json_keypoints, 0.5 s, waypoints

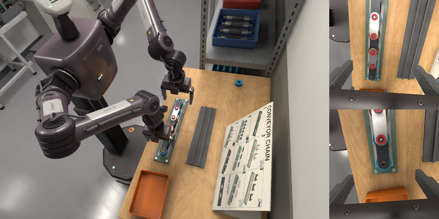R 452 -189 137, 0 0 -100, 100 0 0, 110. L 493 -19 251, -2 -5 -100, 100 1 -2, 110. Base. Camera 692 -545 944, -28 53 -80, 94 31 -12
{"right": {"points": [451.9, -189.3, 257.4, 386.8, -189.3, 137.4, 516.8, -189.0, 137.3]}, "left": {"points": [494.6, -12.9, 370.5, 557.6, -18.0, 249.6, 427.6, -19.6, 251.8]}, "base": [0.0, 0.0, 0.000]}

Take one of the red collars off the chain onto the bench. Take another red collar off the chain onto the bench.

{"right": {"points": [451.9, -189.4, 257.0, 386.8, -189.4, 137.1, 516.8, -189.1, 137.0]}, "left": {"points": [487.9, 2.8, 339.3, 532.3, 41.3, 216.2, 439.2, -49.2, 222.9]}, "base": [0.1, 0.2, 0.000]}
